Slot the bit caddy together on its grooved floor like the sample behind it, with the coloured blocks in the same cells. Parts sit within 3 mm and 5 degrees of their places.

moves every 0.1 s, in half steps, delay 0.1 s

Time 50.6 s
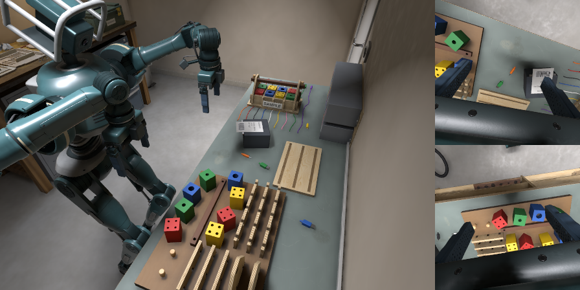C540 R441623382500600500531500595110e386581333 L493622452499600500531500595110e475585522

hold
R500494500 L500494500
R500480500e500482500 L500480500e500482500
R500464500e500464500 L500464500e500464500
R500458500e500456500 L500458500e500456500
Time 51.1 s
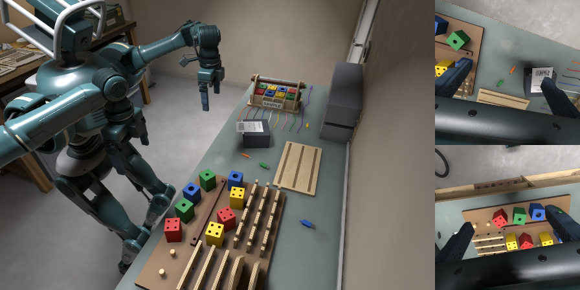C540 R441619382500600500531500595110e386579333 L493619452499600500531500595110e475584522

R500466500e500462500 L500466500e501462501
R500478500e500474500 L500478500e501474501
hold
hold
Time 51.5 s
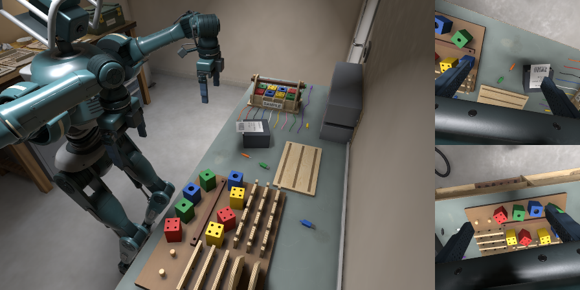C540 R441613382500600500531500595110e386571333 L493613452499600500531500595110e475575522

hold
hold
hold
B503503505
B510508514
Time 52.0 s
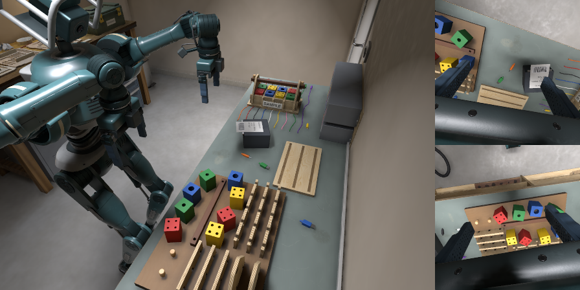C540 R441613382500600500531500595110e386571333 L493613452499600500530500595110e475575523

B517515525
B524522535
B530527543
B534531550
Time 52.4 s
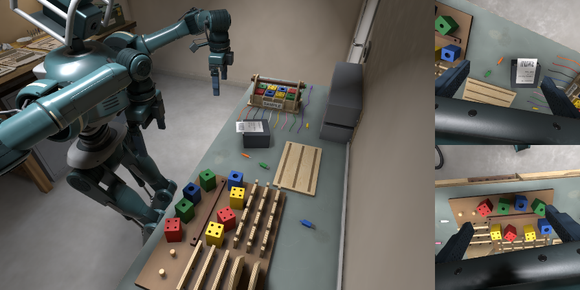C540 R457613393500600500523500597110e402571338 L503613467500600500522500597110e479575533

B537535555
B539537558
B539537559
B538536558
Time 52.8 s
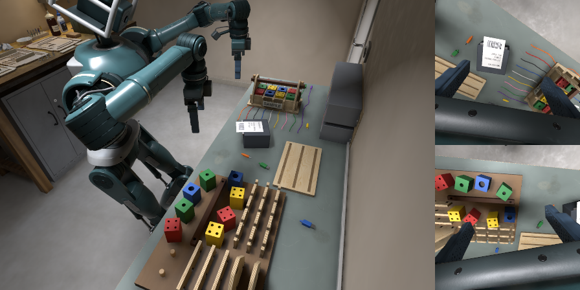C540 R488613419500600500506500600110e441571354 L520613499499600500506500600110e485575559

B536534554
B533531549
B528526542
B522521534
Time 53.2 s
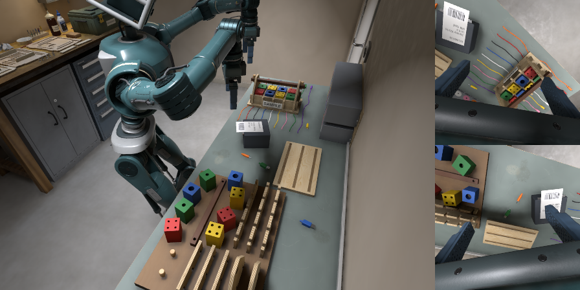C540 R512613447499600500490500600110e477571377 L531613532499600500490500599110e487575586

B516514524
B509508514
hold
hold
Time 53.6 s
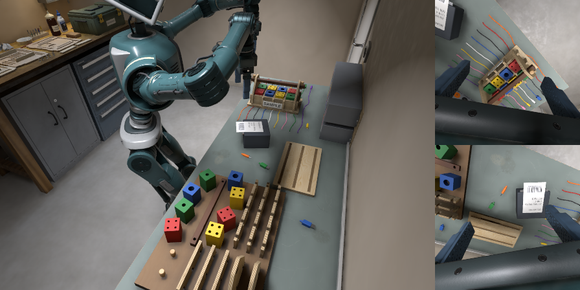C540 R520613460499600500484500599110e493571390 L534613545499600500483500599110e486575599

hold
hold
hold
hold
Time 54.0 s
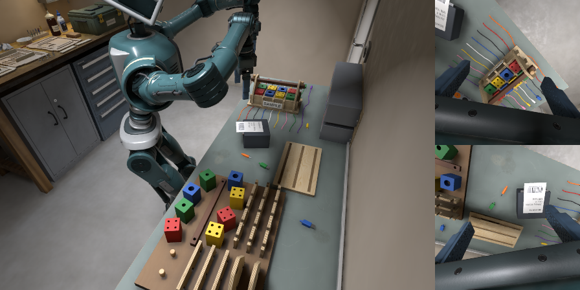C540 R519613459500600500484500599110e492571389 L533613544499600500484500599110e486575599

hold
R500506492500506500460
R499512482500514500460
R498520466500524500460
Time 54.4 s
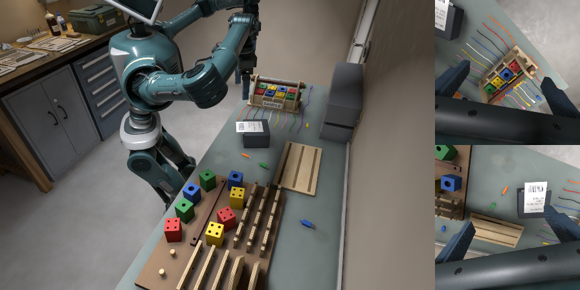C540 R519614458500600500487500599102e492571389 L533613545499600500484500599110e486575599

R498528453500532500460
R499532446500536500460
R501532445500538500460
R499532446499538501460
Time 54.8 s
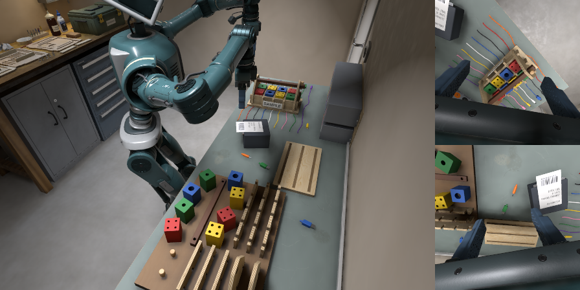C540 R519620448500600500511500599066e487577382 L533613544499600500484500599110e486575599

R498532445499538501460
R499532446500540500467
R499532446500538500500
R499532446499538499500
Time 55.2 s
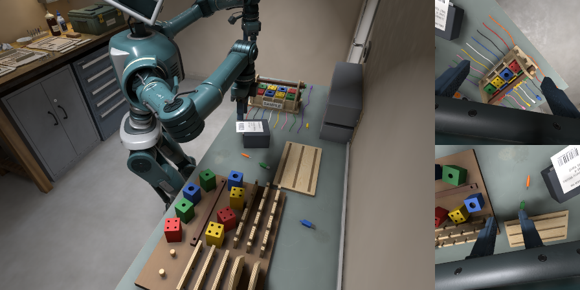C540 R519626437499600500537500593034e478585375 L533613544499600500484500599110e486575599

R499532446499538499500
R498534445500538500500
R498532445500538500500
R499532446499538501500
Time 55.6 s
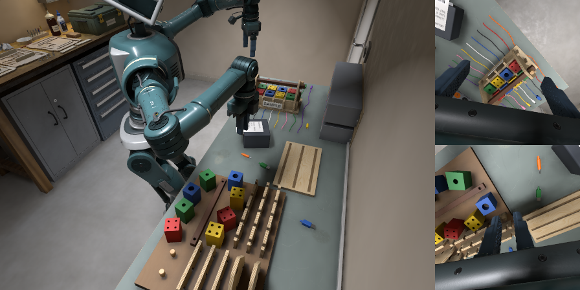C540 R518634424500600500564500577019e469593370 L533613544499600500484500599110e486575599

R499532446499538501500
R501532445500538500500
R501532445500538500500
R499532446500540500500
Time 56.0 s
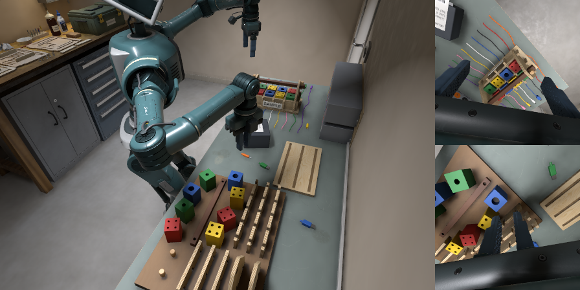C540 R518641412499600500583501555019e460599367 L533613544499600500484500599110e486575599

R499532446500540500500e465528497
R499532446499538499500
R499532446499538499500
R498532445500538500500
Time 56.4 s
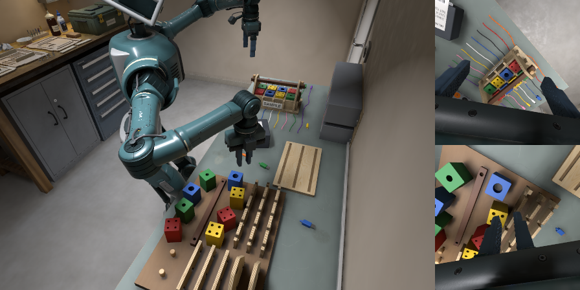C540 R518648400499600500596500529019e452605366 L533613544499600500484500599110e486576599

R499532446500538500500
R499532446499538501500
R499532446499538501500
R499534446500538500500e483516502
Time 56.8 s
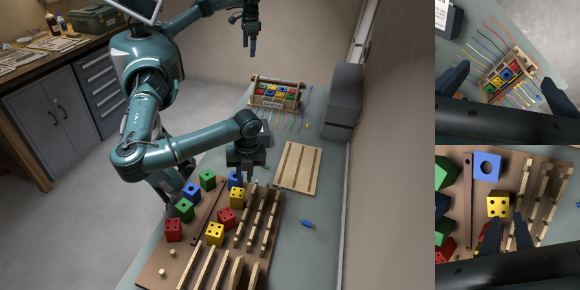C540 R517656388499600500600501500019e447607366 L533613544499600500484500599110e486576599

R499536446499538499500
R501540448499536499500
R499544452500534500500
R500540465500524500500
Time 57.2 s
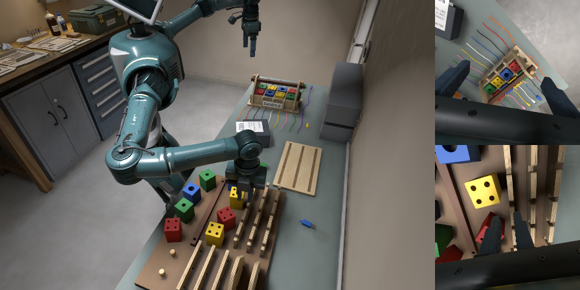C540 R517664376499600500596501472019e443610366 L533613544499600500484500599110e486575599

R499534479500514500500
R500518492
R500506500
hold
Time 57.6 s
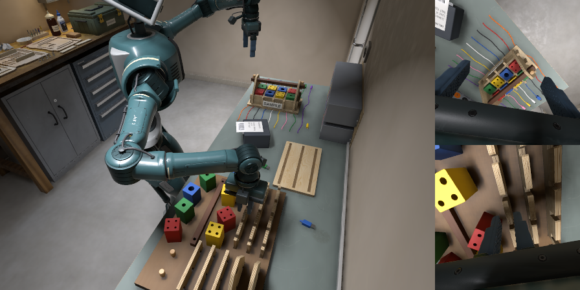C540 R517670372499600501593501463019e442610366 L533613544499600500484500599110e486575599

hold
R505504514
R512510527
R514516530499500499500
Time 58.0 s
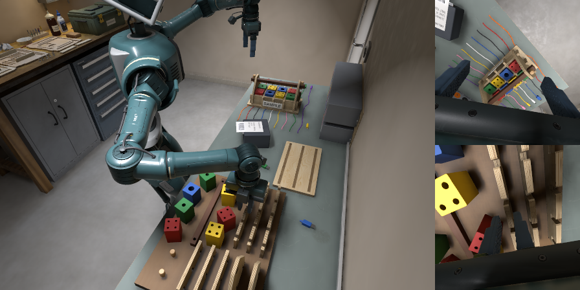C540 R518671375499600500593501463019e443609366 L533613544499600500484500599110e486575599

R510522526
R505532514
R501540504
R500534500e513486499
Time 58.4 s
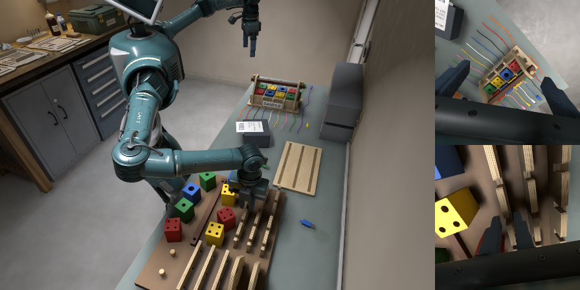C540 R519676379500600500593500463019e446607366 L533613545499600500484500599110e486575599

R500522500e510484499
R500510500
hold
hold
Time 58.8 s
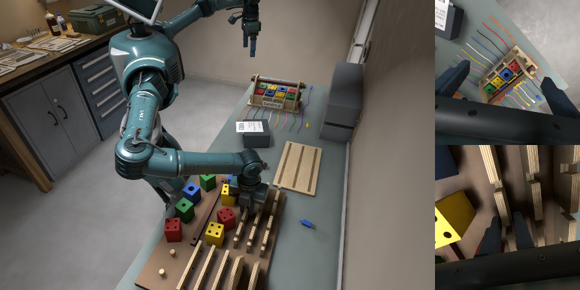C540 R519681379500600500593500463019e448605366 L533613544499600500484500599110e486575599

R500500500500500500480
hold
hold
hold
R500498500
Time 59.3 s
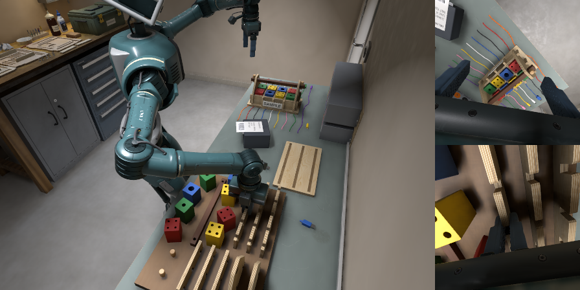C540 R519681379500600500593500463009e448605366 L533613544499600500484500599110e486575599

R500486500
R501470501
R507446505
R515428510
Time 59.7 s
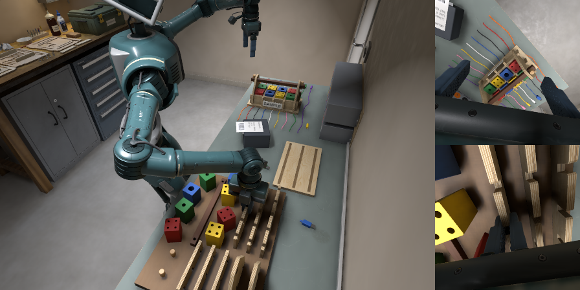C540 R520678379500600500593500463008e447605366 L533613544499600500484500599110e486575599

R533426527499500499500
R552434542497502497500
R570452555499502496500
R580470563500500494500
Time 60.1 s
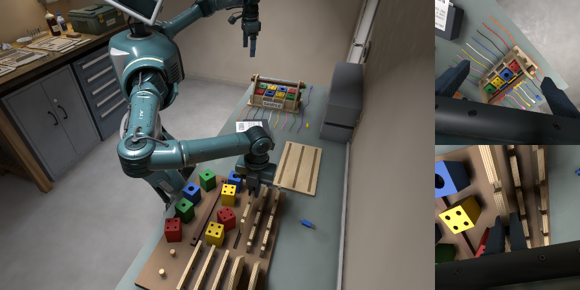C540 R527663384501600499593499462008e453603366 L533613544499600500484500599110e486575599

R584486567500500494500
R585494568499500493500e594468533
R585502568e590468539
R584506567499500493500e589472546
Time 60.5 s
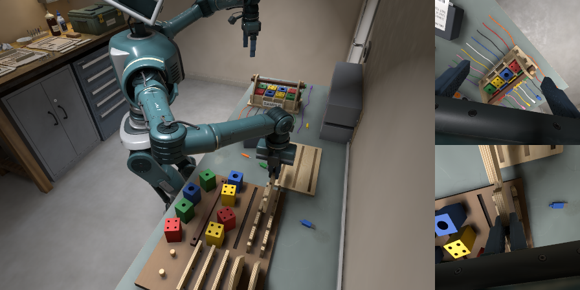C540 R545659398505600498592495462008e472596371 L533613544499600500484500599110e486575599

R584510567499502493500
R584510567499502493500
R585510566499500493500
R585510566499500493500
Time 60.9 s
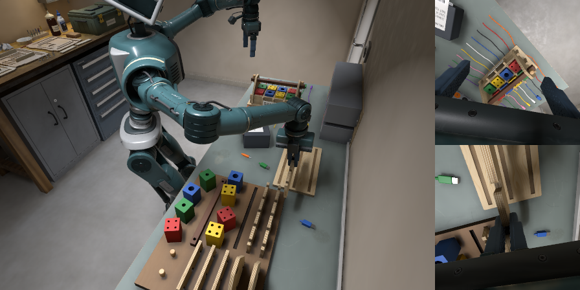C540 R563660413509600497592490461008e491591382 L533613544499600500484500599110e486575599

R584514567499500493500
R580524563
R569538554499500496500
R551548540499500496500
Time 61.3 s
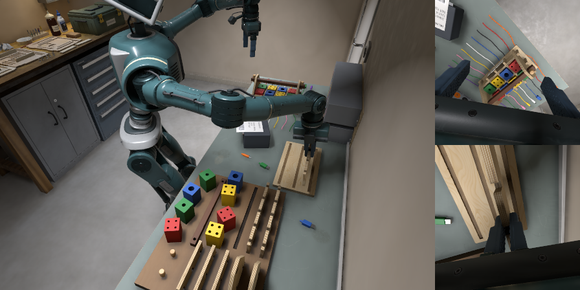C540 R582664427513599496591486462008e507593399 L533613544499600500484500599110e486575599

R530546521499500496500
R513534505500500497500
R501518499
hold
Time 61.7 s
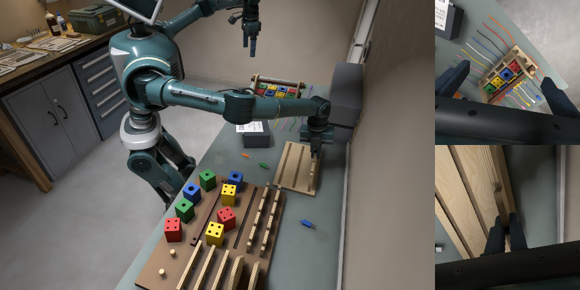C540 R589672433515599495591484462008e513599408 L533613545499600500484500599110e486575599

hold
hold
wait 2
R500500497
hold
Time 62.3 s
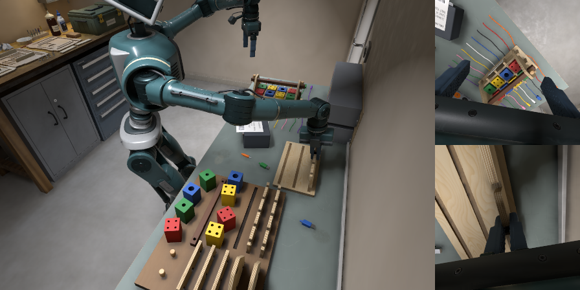C540 R589674433515599496591484462008e513599408 L533613544499600500484500599110e486575599

hold
hold
R500508503e503498503
R500518503e504502504
R500522503e503506506
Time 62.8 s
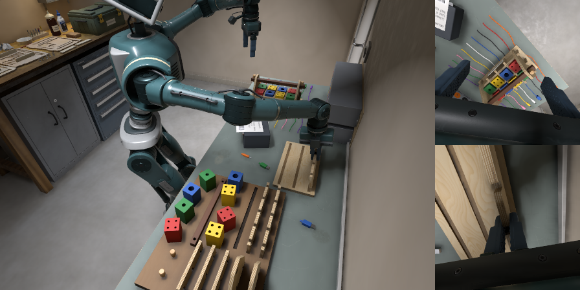C540 R589674432516599496591484462008e513599408 L533613544499600500484500599110e486575599

R501518501
R500512500
R499510499
R499504496
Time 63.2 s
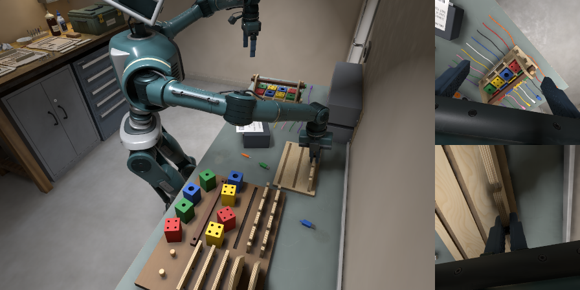C540 R589678433515599496591484462008e514600409 L533613544499600500484500599110e486576599

R498502491
R497502494497500500500
R497506500496500501500
R497504503497500503500
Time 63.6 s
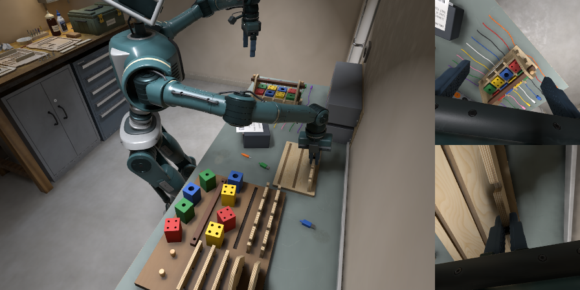C540 R589679432515599495591484462008e514601409 L533613544499600500484500599110e486576599

R497502503500500506500
R500504500504500513500
R501506499508500517500
R504512499508500517500
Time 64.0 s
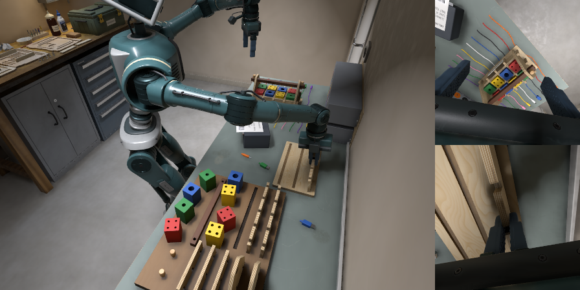C540 R588680432511599495592488462008e515602411 L533613544499600500484500599110e486576599

R503514500505500514500
R501512499502500509500
R500510500
R500510500500500500500
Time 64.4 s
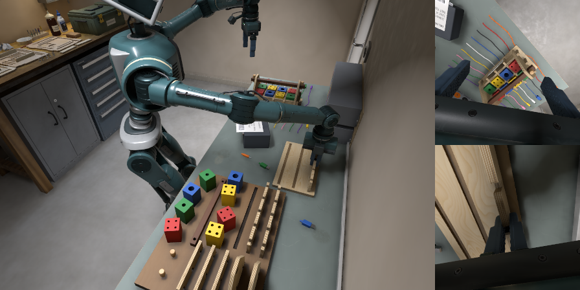C540 R589681432500600499592499461008e518606419 L533613545499600500484500599110e486575599

hold
hold
R500506500
R500502500500500500525
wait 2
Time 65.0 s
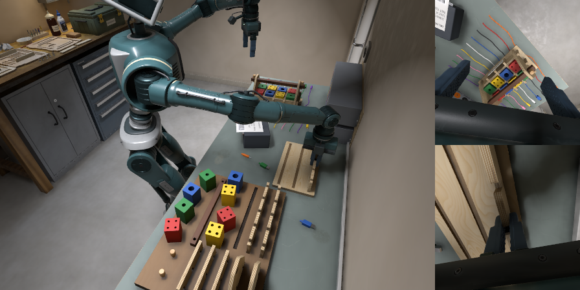C540 R589681432500600499592499461010e518606419 L533613544499600500484500599110e486576599

hold
R500498500
hold
R500496500
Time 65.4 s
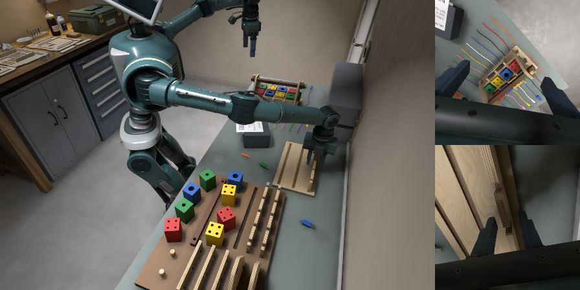C540 R589681432500600499592499461033e518606419 L533613545499600500484500599110e486576599

R500486500
R499470499
R499456499
R496448496500500500486
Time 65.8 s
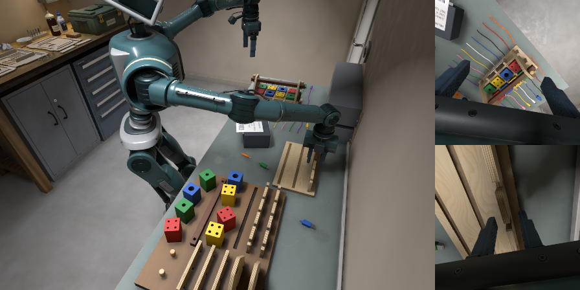C540 R589678432500600499592499461033e517604417 L533613544499600500484500599110e486576599

R481448482
R463452463
R441468443
R426484429
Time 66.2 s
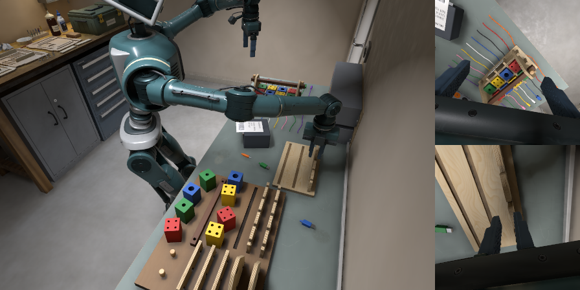C540 R585667428500600499592499461019e513597408 L533613545499600500484500599110e486576599

R420498422
R420504422
R418508423e422494425
R419508425500498503500e420498435
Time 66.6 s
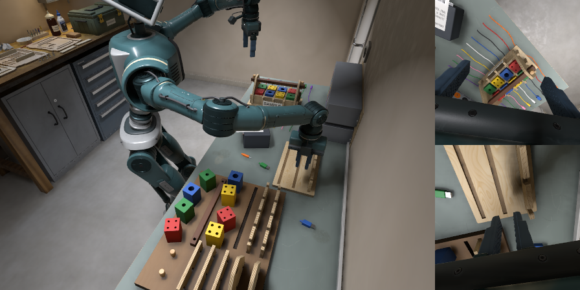C540 R568665412501600499592499461019e498594388 L533613544499600500484500599110e486576599

R421508423
R420510422
R420508422500500500500
R421508423
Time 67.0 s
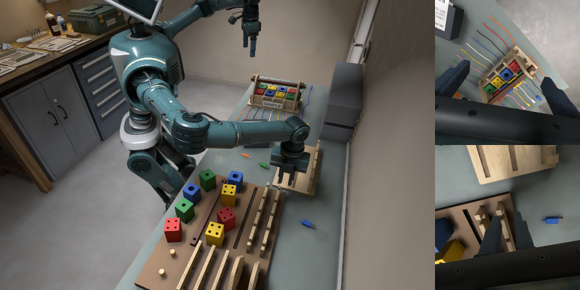C540 R550667395500600499593500462019e480596374 L533613545499600500484500599110e486576599

R424508426500498500500
R429508432
R447506448
R467504468
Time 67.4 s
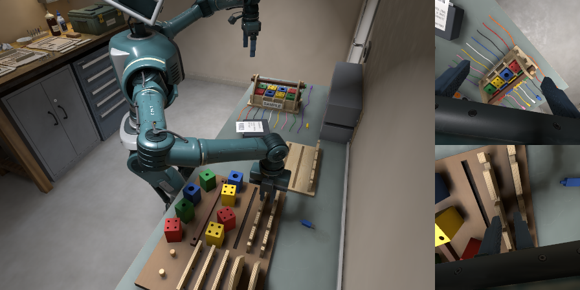C540 R533669379500600500593500463019e460601367 L533613544499600500484500599110e486576599

R484502485
hold
hold
hold
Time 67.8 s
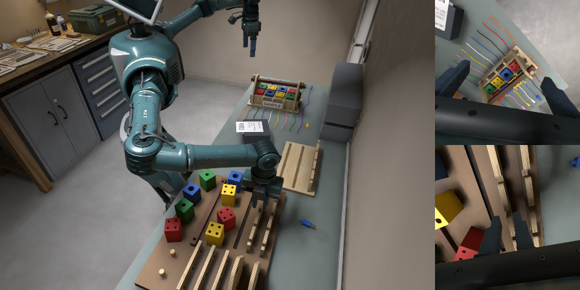C540 R529669375500600500593500463019e455602366 L533613544499600500484500599110e486576599

hold
hold
R501500501
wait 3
R500516500
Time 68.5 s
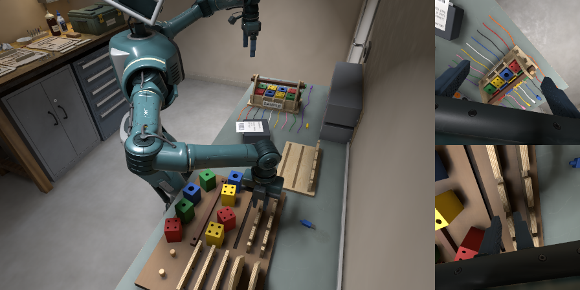C540 R529670375500600500593500463019e455602366 L533613544499600500484500599110e486576599

R501534499
R500544497
R499544499
R500534500
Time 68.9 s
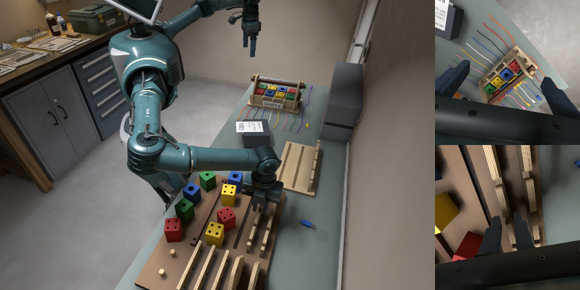C540 R529676375500600500593500463019e456602367 L533613544499600500484500599110e486576599

R501520501
R500508500
hold
hold
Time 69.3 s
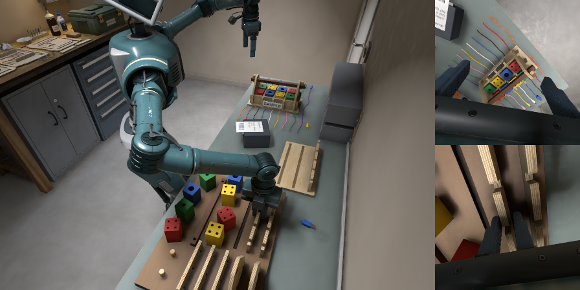C540 R529681375500600500593500463019e458602367 L533613544499600500484500599110e486576599

R500500500500500500480
hold
hold
hold
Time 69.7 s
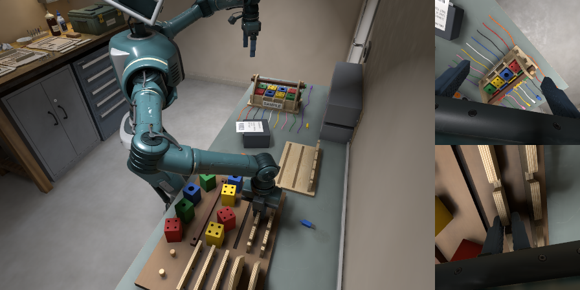C540 R529681375500600500593500463009e458602367 L533613544499600500484500599110e486576599

R500498500
R500488500
R501470501
R503446506
